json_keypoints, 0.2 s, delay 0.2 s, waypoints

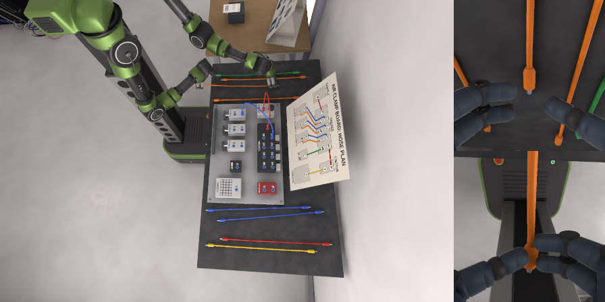R 204 34 844, -33 -9 -94, 14 -99 5, 4, tips 0 -9 128, 12 12 131, -12 12 132. L 665 29 858, 33 -8 -94, 11 99 -5, 24, tips 0 22 129, 12 -20 130, -12 -20 130. Base. Camera 553 -808 2014, -12 33 -94, 99 5 -11
{"right": {"points": [243.7, 45.5, 956.9, 201.9, 46.2, 843.8, 205.3, 22.3, 844.9], "thumb": [0.0, -9.1, 127.5], "index": [11.5, 12.1, 130.7], "middle": [-11.5, 12.3, 131.9]}, "left": {"points": [625.2, 39.1, 971.2, 667.4, 51.3, 857.4, 662.5, 7.3, 859.4], "thumb": [0.0, 21.5, 129.1], "index": [11.5, -19.7, 130.2], "middle": [-11.5, -19.9, 130.2]}, "base": [0.0, 0.0, 0.000]}

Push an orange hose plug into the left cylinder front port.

{"right": {"points": [243.4, 44.5, 957.3, 201.8, 43.2, 844.3, 204.7, 23.5, 845.3], "thumb": [0.0, -1.2, 122.6], "index": [11.5, 4.9, 127.2], "middle": [-11.5, 3.2, 126.7]}, "left": {"points": [624.7, 35.3, 951.0, 667.7, 46.6, 837.3, 662.7, 2.0, 839.9], "thumb": [0.0, 21.8, 129.6], "index": [11.5, -19.5, 130.2], "middle": [-11.5, -20.2, 130.0]}, "base": [-0.1, 0.4, 0.000]}
